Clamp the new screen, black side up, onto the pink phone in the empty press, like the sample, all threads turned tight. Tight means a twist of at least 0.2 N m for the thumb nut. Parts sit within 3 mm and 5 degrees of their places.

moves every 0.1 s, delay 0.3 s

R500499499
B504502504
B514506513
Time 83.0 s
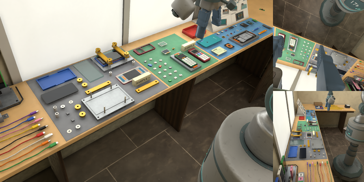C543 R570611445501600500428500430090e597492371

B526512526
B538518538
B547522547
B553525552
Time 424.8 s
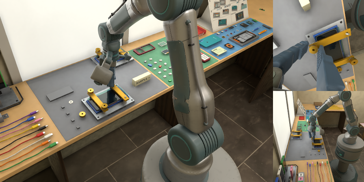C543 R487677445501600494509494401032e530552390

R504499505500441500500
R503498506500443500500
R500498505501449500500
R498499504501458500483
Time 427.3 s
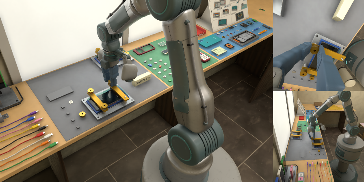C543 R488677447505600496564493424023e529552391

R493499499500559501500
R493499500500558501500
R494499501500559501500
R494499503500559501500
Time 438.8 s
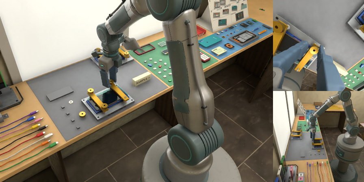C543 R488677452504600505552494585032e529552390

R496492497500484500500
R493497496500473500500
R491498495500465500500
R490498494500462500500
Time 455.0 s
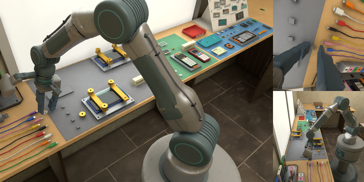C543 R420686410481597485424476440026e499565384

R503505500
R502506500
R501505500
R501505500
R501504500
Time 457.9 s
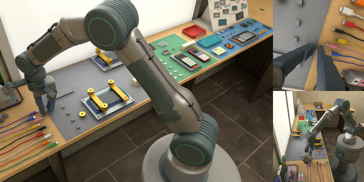C543 R422688411499600499422498438013e494568381

R501493499
R501487499
R501486500
R501489500500498500513
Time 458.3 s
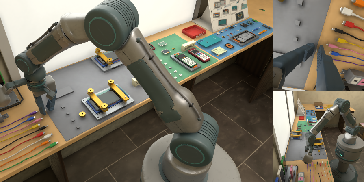C543 R422688411499600499422498438013e494568381

R501494500499490501500
R501497499498481502500
R502499499497472503500
R502499499496465503500
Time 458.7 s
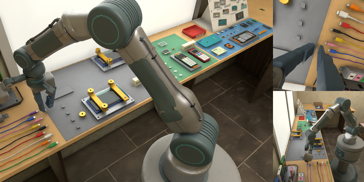C543 R422683411499600499422498437013e496566380

R503499499495463503500
R503499498494463502500
R503498498494463501500
R503498499494462501500
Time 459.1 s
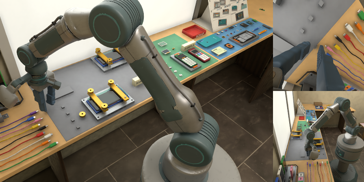C543 R422683411497600492459492409026e497566382

R503499498494462500500
R504499498494463499500
R504499499495467498500
R504499500496471498500
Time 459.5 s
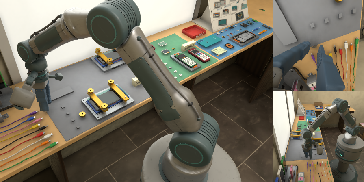C543 R423683410503598483514482403026e495568385

R503499499498480499500
R502499499499490499500
hold
hold
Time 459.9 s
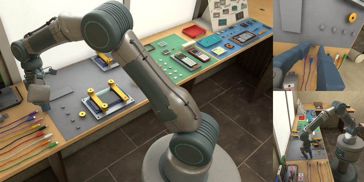C543 R425683410515597480556475421026e491573387

R500498500500500500500
hold
R501499500
hold
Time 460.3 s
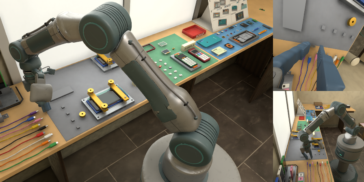C543 R425683410517597480560474424026e490574386

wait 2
R500502500500500501495
R499505501
R499508501
R500508500
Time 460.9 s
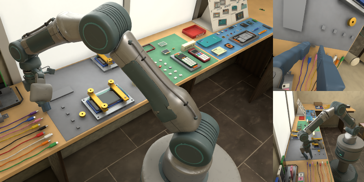C543 R425683410517597480560474424026e489574387

R501507500
R501505500
R500504500
R500503500501500500497
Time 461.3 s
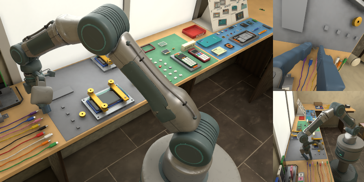C543 R424687411516597480560474424021e488576387

R500502500
R501501500500500500500
hold
hold
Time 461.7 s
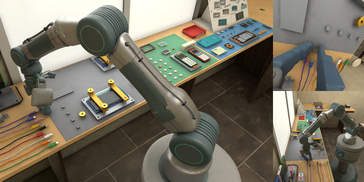C543 R424689411516597480560475424021e487577388

hold
R501499500500500500497
hold
R501499500500500500497
hold
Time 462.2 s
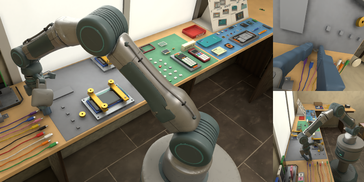C543 R424689411516597480560474424018e487577388

hold
R501499500500500500496
R501499500500500500509
hold
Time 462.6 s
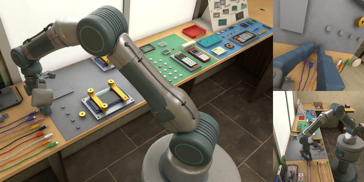C543 R424689411516597480560474424015e487577388

hold
hold
hold
R502493499
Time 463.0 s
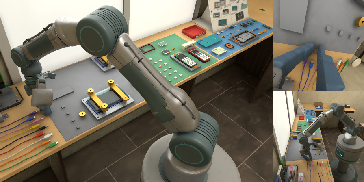C543 R424689411516597480560474424016e487577388

R505487499501500499500
R515487498502500497500
R527491497503500495500
R535495497504500494500
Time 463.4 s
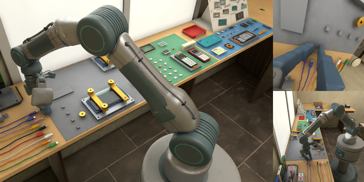C543 R424688411516597480560474424016e487577388

R538497497504500493500
R534498497504500493500
R528499497503500494500
R519500498502500496500
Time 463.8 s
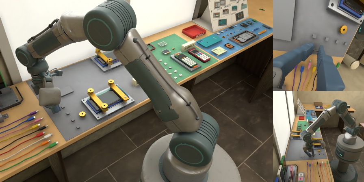C543 R436685410523596485558474423016e492571385

R510501499
R504500499500500499500
hold
hold
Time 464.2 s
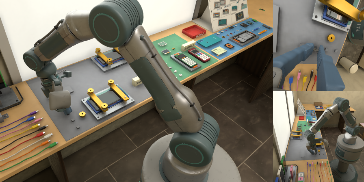C543 R446685410529595489557474422016e496567383

hold
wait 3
R501500500502500498500
R501501500503500496500
R501502499504500495500
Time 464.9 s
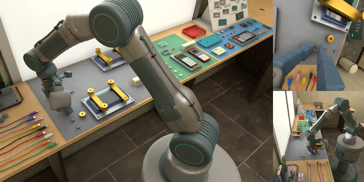C543 R447685410530595489556473422016e496567383

R501502499503500495500
R501502500502500497500
R501501500500500500500
R500500499498500504500
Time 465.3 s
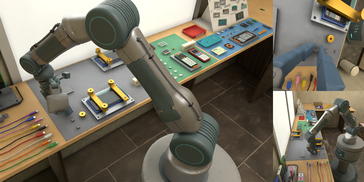C543 R447686410535593494555474421016e494568383

R499500498495500507500
R498501497494500509500
R498501497493500510500
R498502498493501510500
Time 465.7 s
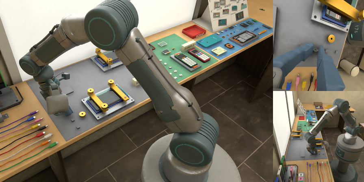C543 R447687410534594492555474421016e494568383

R498502498493501509500
R499501499496500506500
hold
R501500500
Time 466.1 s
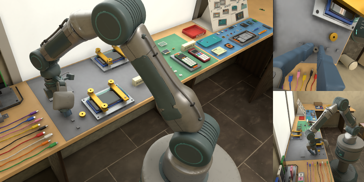C543 R445687409520596482559473423016e498566385

hold
hold
R501499500
R502498500
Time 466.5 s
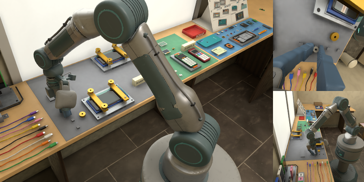C543 R445688408517596479560473424016e499565386

R503498501
R503498501
R503499501
R503499501
R502500501
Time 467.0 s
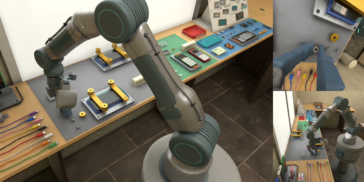C543 R446688409517596479560473424016e500565386

R501501500
hold
R501501499
R500502499
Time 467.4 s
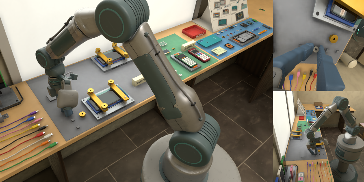C543 R446688409517596479560473424016e500565386

R500502499499500500500
hold
hold
hold
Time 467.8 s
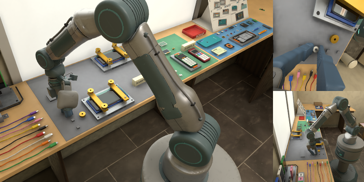C543 R446689409517596480560473424016e499565386

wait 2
R501499499500500500510
hold
R501498499500500500505
R500499501
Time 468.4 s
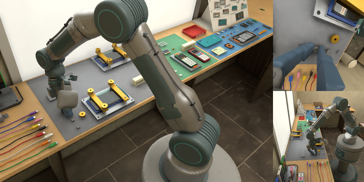C543 R446689409517596479560473424016e499566387

R500500500
hold
hold
hold
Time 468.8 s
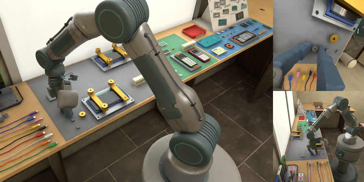C543 R446688409517596479560473424023e499565386

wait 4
R501499501503500502500
R502498502505500504500
R502499500504500503500
R501501500
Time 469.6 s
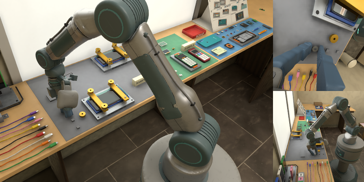C543 R446688409517596479560473425021e499565386

hold
R501500500
R501500499500500500497
hold
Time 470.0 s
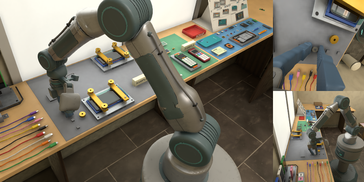C543 R447689409513598483561479423021e501563385

hold
R501499500498500499500
R501499500496500498500
R500499500497500498500
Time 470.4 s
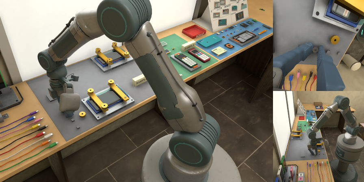C543 R447689410514598483561479423018e501564385

hold
hold
R501500499500500500497
hold
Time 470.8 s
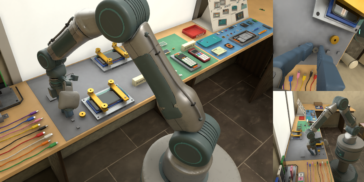C543 R447689410516597480560474424018e500565386

hold
hold
R501500499499500500497
hold
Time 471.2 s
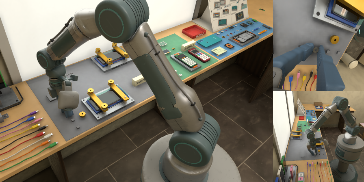C543 R447689410516597480560474424016e500565386

R501500499500500500496
R501500499500500500509
hold
hold
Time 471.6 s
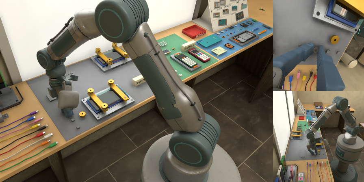C543 R447689410517596479560473424015e500565387

hold
hold
R502491500
R505481500
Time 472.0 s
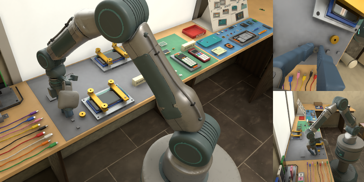C543 R447689410517596479560473424016e500565387

R516469503
R529463507
R540468509
R544479510
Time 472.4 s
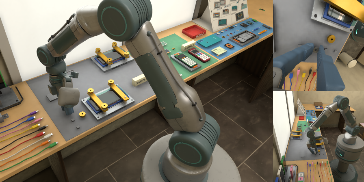C543 R448684410516596479560473424016e502564386

R545490510
R545496510
R546499510
R546499511
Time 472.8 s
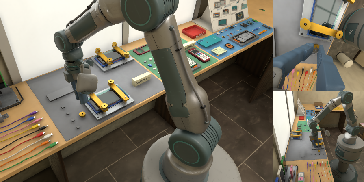C543 R465673415516596479560474424016e515555383

R545499511
R544499510
R543499510
R540500509
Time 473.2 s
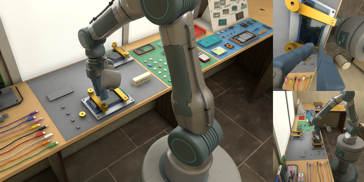C543 R484672420516596479560473424016e526550383

R530505506
R519509504
R509510502
R503507500
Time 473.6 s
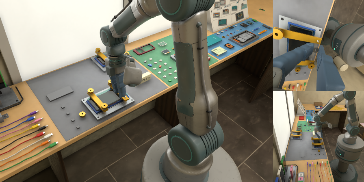C543 R501673425516596478560473424016e534548382

R501503499
hold
hold
R500499499
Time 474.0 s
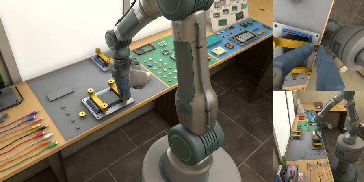C543 R505676426517596479560473425016e535548384

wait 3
R501499498
hold
hold
R500500499
hold
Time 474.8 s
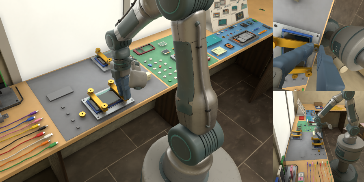C543 R505677426517596479560473424016e535548385

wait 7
R501500499
hold
R500501499
hold
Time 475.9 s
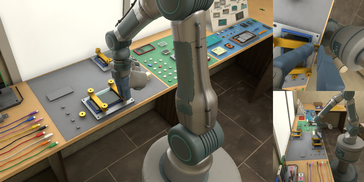C543 R505677426517596479560473424016e534548385

R500500499
hold
hold
R501499499500500500510
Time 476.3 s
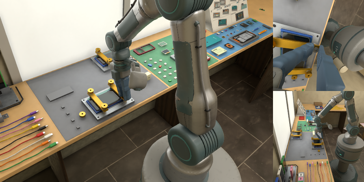C543 R505678426517596479560473424016e534549385

R501499499500500500503
hold
R501499498
hold
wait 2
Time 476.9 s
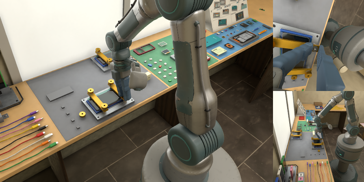C543 R505678426517596479560473425018e534549385

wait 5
R499491498
R496483497501499500513
R483482492503495502500
R467487486505491504500
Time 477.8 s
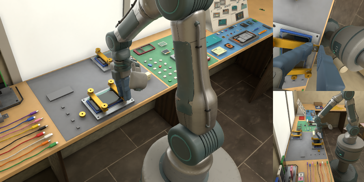C543 R505678426517596479560473424019e534549385

R456493481506488505500
R451498480506487506500
R450499479506487507500
R450500479506487508500
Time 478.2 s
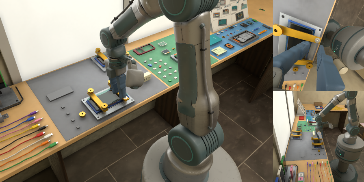C543 R498672423515598484566478428032e535547379

R453505480505487508500
R459512483504489507500
R472521489503493505500
R485526494502496503500
